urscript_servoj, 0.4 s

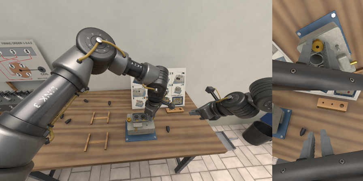R joints 110 56 -114 128 -48 -15 -59, 520 -250 1035, 46 34 -82, 59 -81 0, 14. L joints 111 -11 -124 85 -53 23 -112, 508 -39 976, 0 0 -100, -87 50 0, 23. Torso joints 768. Base. Camera 136 9 1475, 77 9 -63, 12 -99 0
servoj([1.9174, 0.9706, -1.9893, 2.2332, -0.8365, -0.2650, -1.0260]) # right
rq_move(223) # right
servoj([1.9396, -0.1919, -2.1601, 1.4878, -0.9311, 0.4096, -1.9579]) # left
rq_move(201) # left
set_torso([0.768])
set_base([0.000, 0.000, 0.0000])

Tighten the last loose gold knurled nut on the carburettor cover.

servoj([1.9183, 0.9699, -1.9891, 2.2344, -0.8375, -0.2655, -1.0241]) # right
servoj([1.9484, -0.1933, -2.1728, 1.4917, -0.9137, 0.4186, -2.2724]) # left
rq_move(255) # left
